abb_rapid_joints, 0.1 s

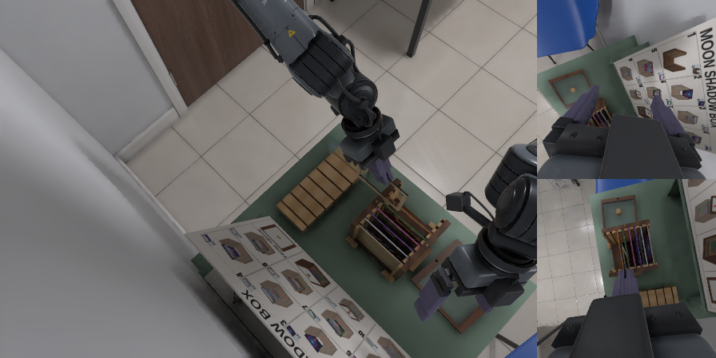R joints 67 13 -99 100 -48 -19 74, 348 133 226, 0 50 -87, 100 0 0, 2. L joints 4 12 4 125 25 -104 32, 476 362 351, 44 12 -89, 78 -55 31, 94. Torso joints 658. Base. Camera 668 272 1039, -18 -33 -93, -73 68 -10
T_ROB_R: MoveAbsJ [67.1,12.8,-98.7,99.9,-48.3,-19.5,74.5], vmax, fine, tool0;
T_ROB_R: g_MoveTo 2.0;
T_ROB_L: MoveAbsJ [3.7,12.3,4.1,124.9,25.4,-104.1,32.5], vmax, fine, tool0;
T_ROB_L: g_MoveTo 94.0;
Set_torso [658.1];
Set_base [0.0,0.0,0.0];

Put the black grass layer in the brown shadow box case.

T_ROB_R: MoveAbsJ [65.7,5.7,-98.2,96.0,-49.6,-21.8,77.0], vmax, fine, tool0;
T_ROB_R: g_MoveTo 0.0;
T_ROB_L: MoveAbsJ [3.7,12.2,4.2,124.9,25.4,-104.1,32.4], vmax, fine, tool0;
Set_base [0.0,0.1,0.0];
